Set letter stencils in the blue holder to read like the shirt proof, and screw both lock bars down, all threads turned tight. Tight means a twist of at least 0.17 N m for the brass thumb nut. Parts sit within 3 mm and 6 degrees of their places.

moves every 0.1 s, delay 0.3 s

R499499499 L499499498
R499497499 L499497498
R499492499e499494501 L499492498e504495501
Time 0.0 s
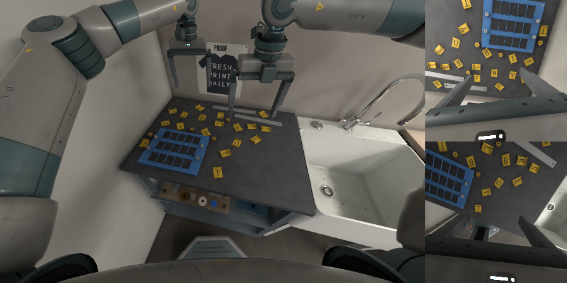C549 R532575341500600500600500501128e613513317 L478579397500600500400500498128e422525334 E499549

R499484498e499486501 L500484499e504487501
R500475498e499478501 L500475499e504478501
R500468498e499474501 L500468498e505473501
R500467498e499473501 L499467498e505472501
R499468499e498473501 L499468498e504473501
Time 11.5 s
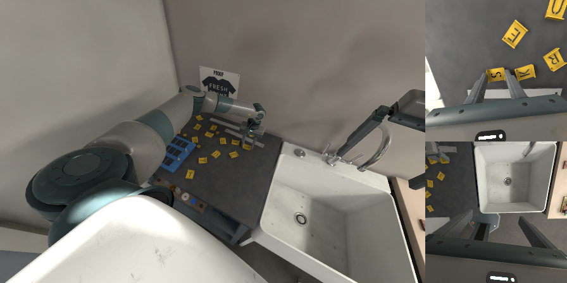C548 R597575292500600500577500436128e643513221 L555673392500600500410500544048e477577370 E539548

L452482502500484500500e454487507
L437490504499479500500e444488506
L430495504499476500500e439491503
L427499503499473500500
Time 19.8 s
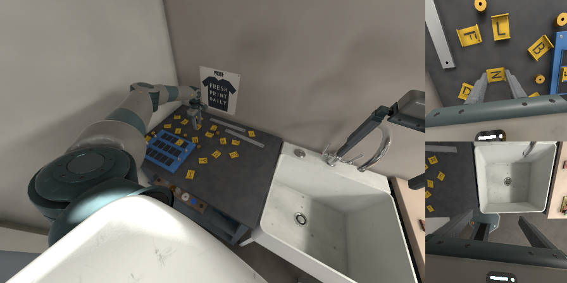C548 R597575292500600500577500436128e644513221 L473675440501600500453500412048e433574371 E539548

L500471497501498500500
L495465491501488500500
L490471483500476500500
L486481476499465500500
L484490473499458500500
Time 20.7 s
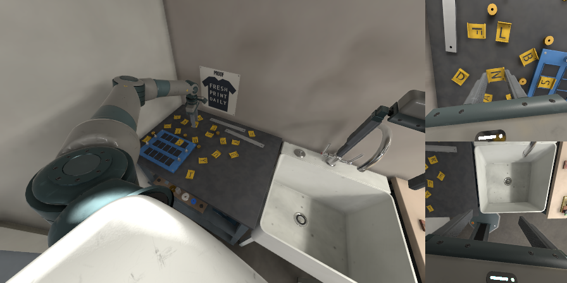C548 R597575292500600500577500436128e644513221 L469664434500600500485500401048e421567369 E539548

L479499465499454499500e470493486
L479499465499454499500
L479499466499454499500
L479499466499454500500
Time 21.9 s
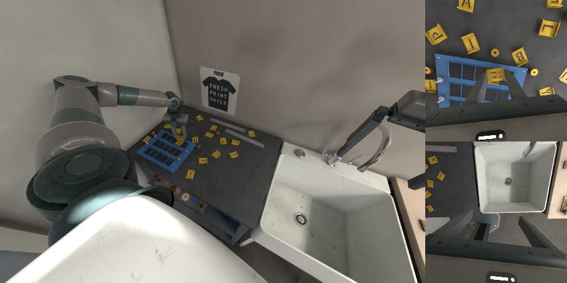C548 R597575293500600500577500436128e644513221 L448664402501600500599500487048e389559352 E539548

L484499474500454500500
L486501476499455500500
L488507480499455500500
L491512484499458500500
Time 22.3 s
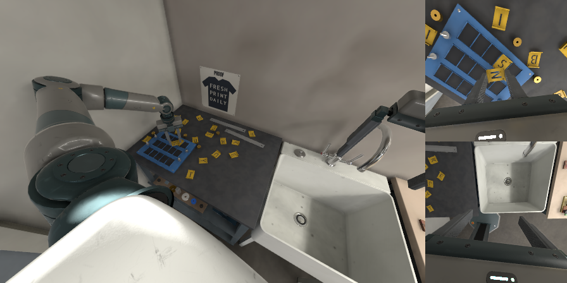C548 R597575293500600500577500436128e644513222 L442664392501600500592499539048e381557346 E539548

L494511490500470500500
hold
L499501497
hold
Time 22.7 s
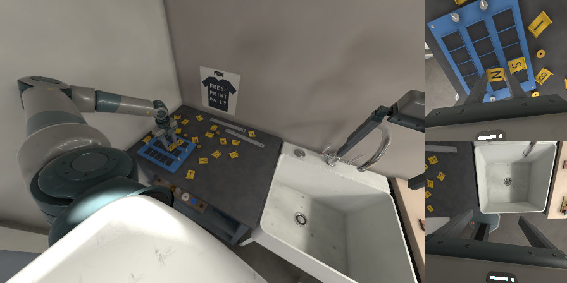C548 R597575293500600500577500436128e644513222 L437666385501600500561500580048e377556342 E539548

hold
hold
L501504499
L502508498500499500500
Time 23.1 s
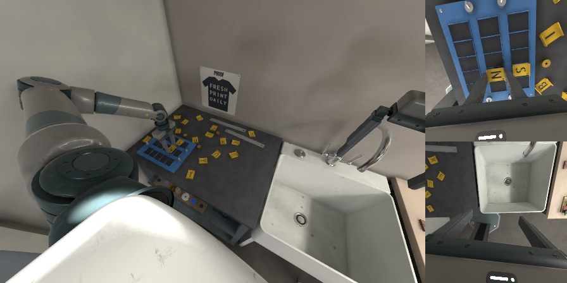C548 R597575293500600500577500436128e644513222 L437668384501600500549500587048e377556342 E539548

L502510498
L501508498500499500510
hold
hold
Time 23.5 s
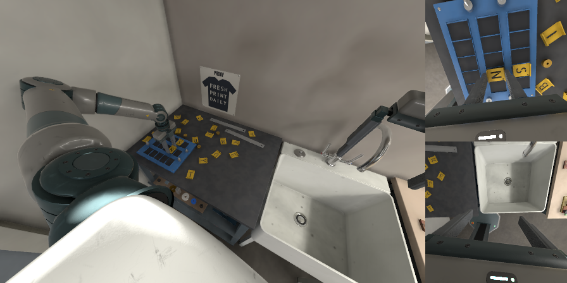C548 R597575293500600500577500436128e644513222 L437670384501600500549500587048e378556343 E539548

L500500499
hold
hold
hold
L501484499
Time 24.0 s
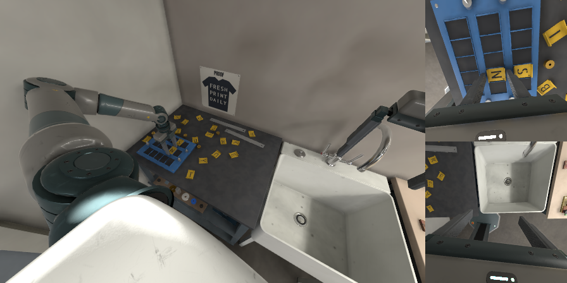C548 R597575293500600500577500436128e644513222 L437672384501600500548500588058e378557343 E539548

L502471498500501500500
L509467495500506500500
L520475491500512500503
L536486486500521500500
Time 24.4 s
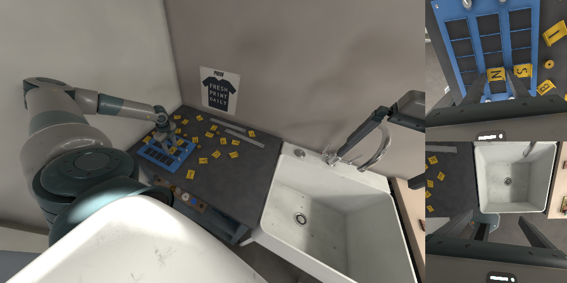C548 R597575293500600500577500436128e644513221 L437670384501600500548500588058e378557343 E539548

L549494483500527500500
L559498479500531500500e530512529
L564499477500533500500e537511533
L565498476501533500500e543513534
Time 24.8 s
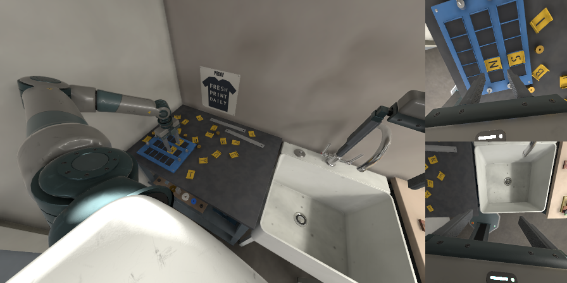C548 R597575293500600500577500436128e644513222 L445662382501600500561500579061e378555343 E539548

L565498476501533500500e546513534
L560498477500533500500
L553499480500533500500
L541504484500529500500
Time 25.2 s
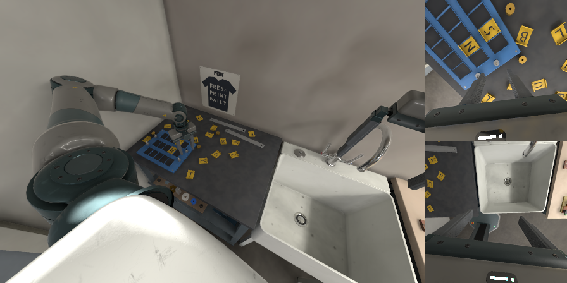C548 R597575293500600500577500436128e644513222 L465662374500600500586500551061e388559352 E539548

L529508489500524499500
L516508493500516499500
hold
hold
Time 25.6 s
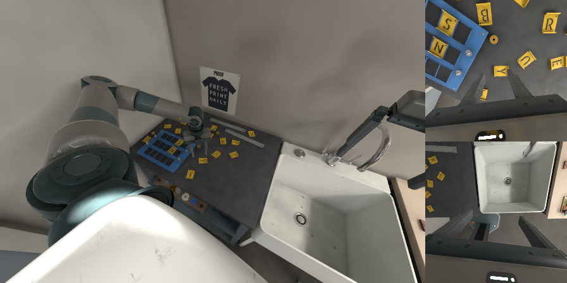C548 R597575293500600500577500436128e644513222 L482663368500600500599500517061e402563361 E539548

L500499498500500500500
hold
hold
L501508499
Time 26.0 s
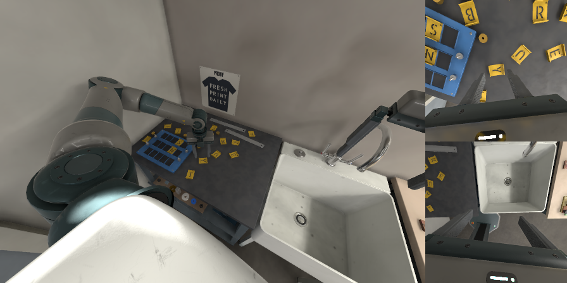C548 R597575293500600500577500436128e644513222 L485665367501600500600499506061e406565363 E539548

L502517499
L502524499
L502525499
L501520500
L501513499
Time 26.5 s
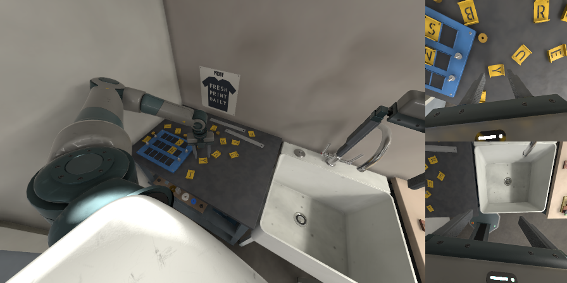C548 R597575293500600500577500436128e644513222 L485667367500600500600500507061e407566363 E539548

L500506499
hold
hold
L500499498500500500484
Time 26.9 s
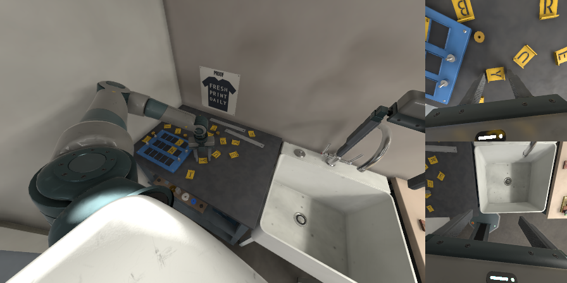C548 R597575293500600500577500436128e644513222 L486674367500600499600500507061e409569364 E539548

hold
hold
hold
hold
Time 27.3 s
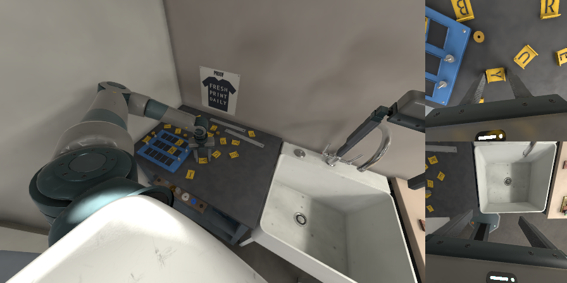C548 R597575293500600500577500436128e644513222 L486675367500600500600500507049e409570364 E539548

L500499499501500500496
hold
hold
hold
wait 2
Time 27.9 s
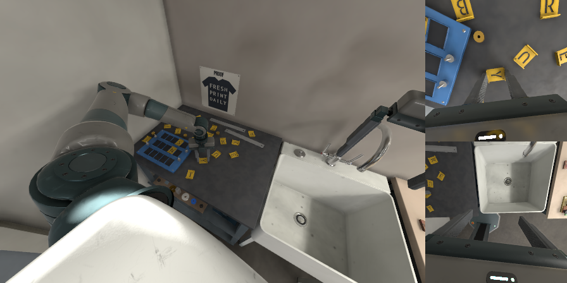C548 R597575293500600500577500436128e644513222 L486675367500600500600500507048e409570364 E539548

hold
L499499499
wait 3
L500485499
L499471499500499500500e495486500
L495462498500494500500
L486464497500488500500
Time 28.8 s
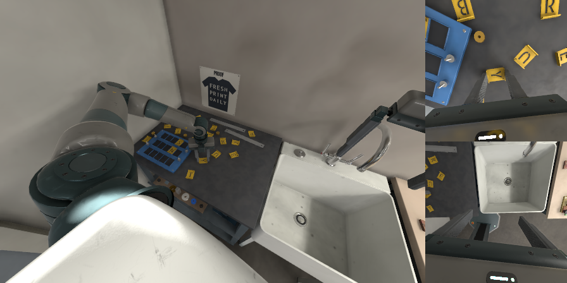C548 R597575293500600500577500436128e644513222 L485675367500600500600500507048e409570364 E539548

L470474495499480500500
L454482494499474500500
L441490493499469500500
L433495492500467500500
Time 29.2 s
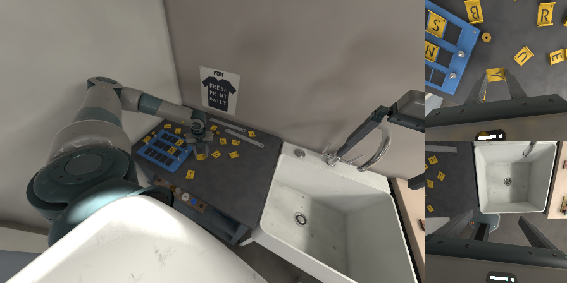C548 R597575293500600500577500436128e644513222 L483664367501600500599499515048e405565363 E539548

L430498492500467501500
L430499492500467501500
L436499493500467501500
L443500493500468501500
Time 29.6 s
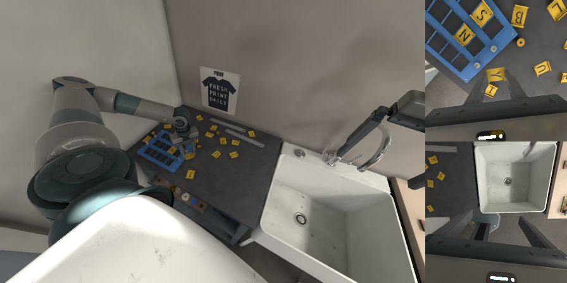C548 R597575293500600500577500436128e644513222 L464661365501600500588499548048e389560353 E539548

L456505495500471501500
L469509496500476500500
L483508497500485500500
L492504498
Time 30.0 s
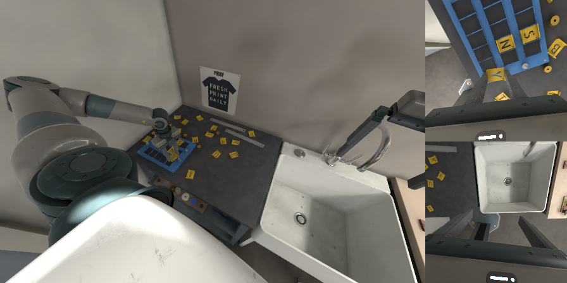C548 R597575293500600500577500436128e644513222 L443661364500600500564500577048e374554339 E539548

hold
L500499499500499500500
hold
hold
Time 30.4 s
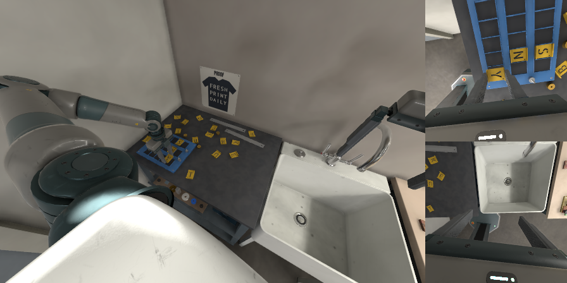C548 R597575293500600500577500436128e644513222 L437664363500600500549500587048e370552334 E539548

L502506498
L503514498
L503518497
L502517498
L501513499
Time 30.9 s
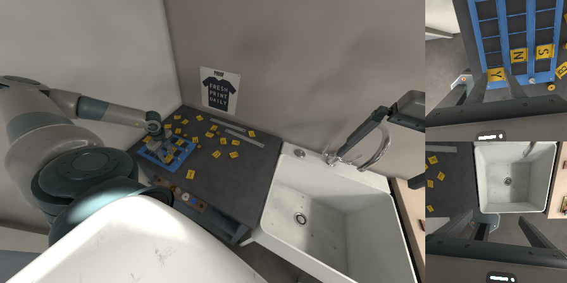C548 R597575293500600500577500436128e644513222 L437665363501600500549500587048e370552334 E539548

L500509499500499500510
L500505499
hold
hold
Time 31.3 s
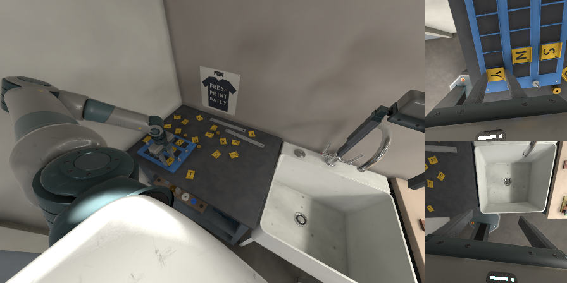C548 R597575293500600500577500436128e644513222 L438671363500600500549500587048e373554337 E539548

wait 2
L500484498
L502471499501501500500
L510468500501502500500
L522476501500505500503
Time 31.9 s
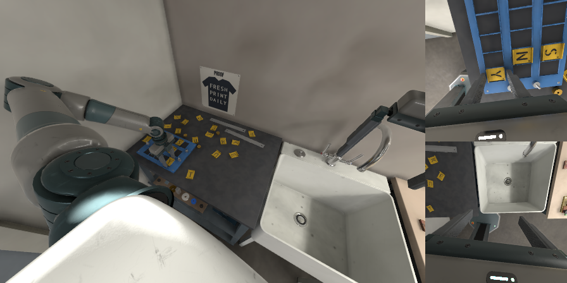C548 R597575293500600500577500436128e644513222 L438672363500600500548500588058e373554338 E539548

L537487504500507500500
L550494507500509500500
L560498509500511500500
L566499509500513500500e548519545
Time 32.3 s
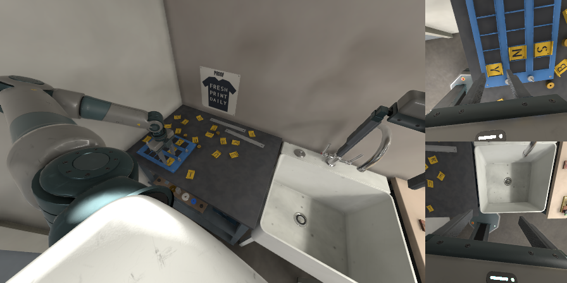C548 R597575293500600500577500436128e644513222 L440664363500600500550500587060e372552336 E539548

L569498509500514500500e553517545
L570498509500515500500e558515544
L570498509500515500500e562515541
L570499509501514500500e563514537
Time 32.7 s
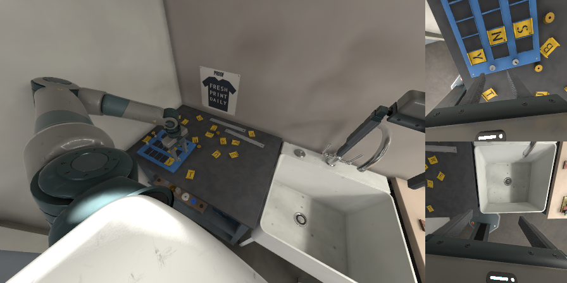C548 R597575293500600500577500436128e644513222 L458663366500600500560500580061e383558348 E539548

L570498510501514500500e564513533
L570498510501514500500e565512529
L570498510500514499500e566511525
L570498510500514499500e567507522
